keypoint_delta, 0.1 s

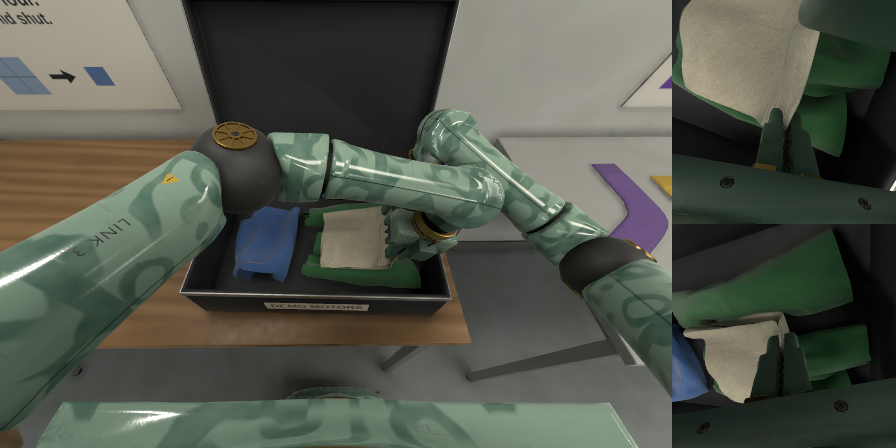R 120 454 365, -29 96 1, 96 29 -2, 3. L 116 454 253, -29 95 11, 96 29 -2, 5. Base. Head 0 54. Camera 546, 0 81 58, 100 0 0

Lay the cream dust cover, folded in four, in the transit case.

R501499500493498499512504499 L501499500511504499492498499 B500500500
